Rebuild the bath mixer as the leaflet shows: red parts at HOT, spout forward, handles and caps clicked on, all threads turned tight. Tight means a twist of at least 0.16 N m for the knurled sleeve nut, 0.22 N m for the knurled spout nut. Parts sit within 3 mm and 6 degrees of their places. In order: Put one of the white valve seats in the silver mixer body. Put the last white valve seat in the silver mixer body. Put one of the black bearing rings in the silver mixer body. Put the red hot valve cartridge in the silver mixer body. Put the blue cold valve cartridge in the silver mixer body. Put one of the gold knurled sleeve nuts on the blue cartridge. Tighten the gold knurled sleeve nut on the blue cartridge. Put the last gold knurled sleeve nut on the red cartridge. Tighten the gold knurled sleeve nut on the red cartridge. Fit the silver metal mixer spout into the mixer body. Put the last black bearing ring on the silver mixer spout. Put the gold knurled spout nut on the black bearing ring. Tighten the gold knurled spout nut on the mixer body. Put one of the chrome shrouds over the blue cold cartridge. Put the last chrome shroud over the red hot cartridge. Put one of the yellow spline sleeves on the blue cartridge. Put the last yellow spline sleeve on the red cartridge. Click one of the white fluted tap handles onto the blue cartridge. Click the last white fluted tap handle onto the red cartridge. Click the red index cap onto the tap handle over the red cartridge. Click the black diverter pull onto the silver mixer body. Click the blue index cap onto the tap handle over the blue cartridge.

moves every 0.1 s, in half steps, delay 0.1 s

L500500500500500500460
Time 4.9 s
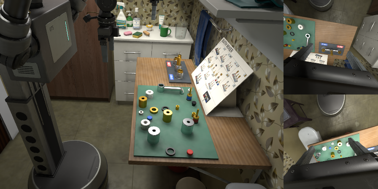C535 R470595454500600500509500600110e438497402 L521579552500600500509500600110e462509575

R498502495 L497504496500504500460
R497506487 L492514489500510500460
R494510477 L485526481500518500460
R490514466 L477536475500526500460
R488518458 L472546468500534500465
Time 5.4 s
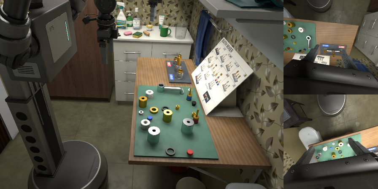C535 R469596451500600500509500600110e438498400 L519583550500600500517500598064e462510577

R488522453e509520451 L469552464500538500500
R487522451e512524446 L468556461500540500500
R490524450e506522449 L468556461500540500500
R488524449 L467556459500542500500
R487522451 L466556460499542502500e521528508
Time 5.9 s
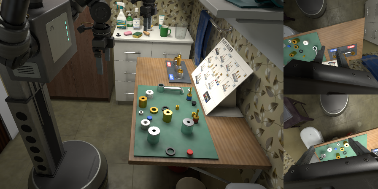C535 R466602439500600500509500600110e439502389 L512596541500600501548499587037e464513581

R484520452e502528447 L466556460497540501500e526532506
R487522451e504532444 L465558462498540499500e526530502
R488524449 L468556461500540500500
R488524449 L469556460500542500500
R486522448 L466556460500542500500
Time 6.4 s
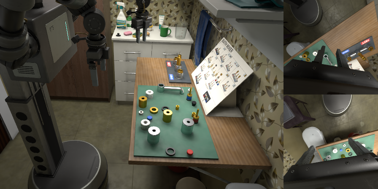C535 R463608427500600500509500600110e439508376 L504610531500600501576500565037e469520581

R487522451e496536446 L465556462500542500500
R488522453e498540445 L467554463499538502500
R489522456 L472550466499534502500
R492516462 L477540470498530499500
R493512474 L481530479498524499500
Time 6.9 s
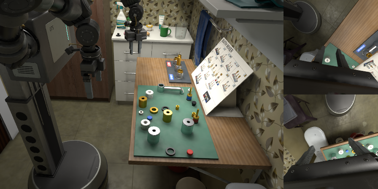C535 R460613415500600500509500600110e437516364 L496623522500600501593500537037e476525575

R494506486 L486518488500514500500
hold
L498502499
hold
hold
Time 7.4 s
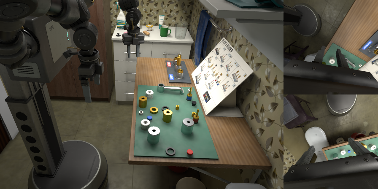C535 R459614413500600500509500600110e436518360 L494627520500600500596500529037e479527572

R500500500 B500500499
B500500494
B499500485
B498500474
R497500496 L499500497 B497500464
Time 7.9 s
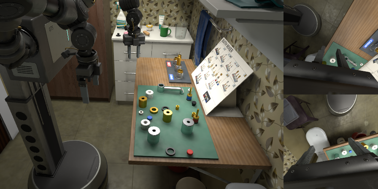C535 R457614410500600500512500599110e433518359 L495627517500600500596500526037e480527570

B496500455
L499498497 B495500447
L499498497 B495500440
R498500499 B495500433
B494500428
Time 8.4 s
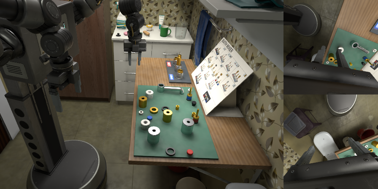C535 R438614397500600500531500595110e408518352 L496627493500600500600500507037e491527551

B494500424
B494500421
B493500419
B493500420
B493500421
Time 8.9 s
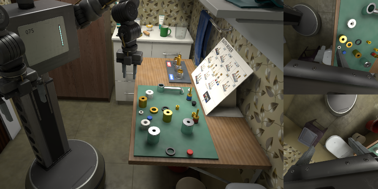C535 R407614383500600500557500582110e365518350 L490627459500600500598500478037e502527517

B494500423
L500500500 B494500426
B494500433
B495500439
L501500503 B496500447
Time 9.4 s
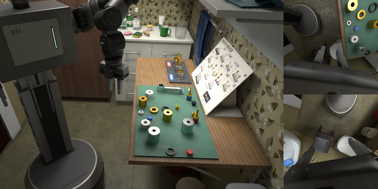C535 R375614380500600500577500564110e325518359 L476627430500600500588500452037e503527481

B496500455
B496500464
L501500503 B498500474
R504498502 L503500504 B499500484
B501500494
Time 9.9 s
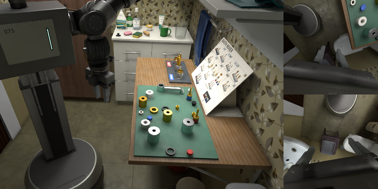C535 R358614382500600500585500552110e304518370 L466627418500600500580500440037e499527462

R504500500 B509500498
B524500498
B539500496
B550500495
B554500494
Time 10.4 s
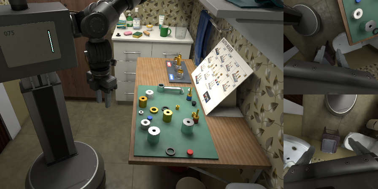C535 R363614373500600500586500550110e306518363 L470626407501600500579499439037e503527451

B554500493
B547500493
B535500494
B519500497
B506500502
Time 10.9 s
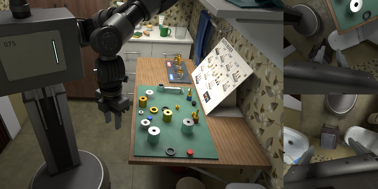C535 R373615350500600501588500548110e316518342 L481627382500600501578500437037e515527426

B501500512
L498496508 B502500525
L504500502 B504500539
R509502496 L508504497 B506500551
B507501560
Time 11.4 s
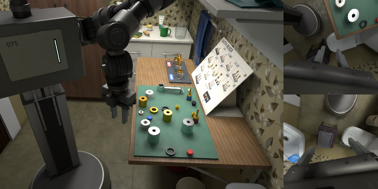C535 R383614349500600500583500556110e326518335 L488626390501600500583500444037e519527433

B508501568
L499498506 B508501572
B508501573
B509501574
R501500498 B509501572
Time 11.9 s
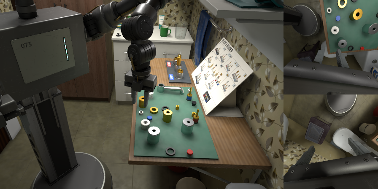C535 R415614348500600500565500576110e361518320 L506627415500600500595500468037e524527463

B508501567
B507501559
L497498501 B505500548
B504500535
B503500523
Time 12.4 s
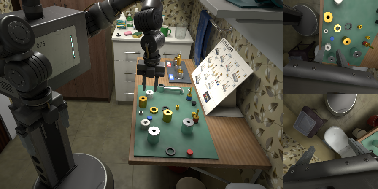C535 R441614354500600500547500588110e397518315 L515627439500600500599500490037e521527492

L498500495500500500500 B501500511
R497500496
hold
L497498501
hold
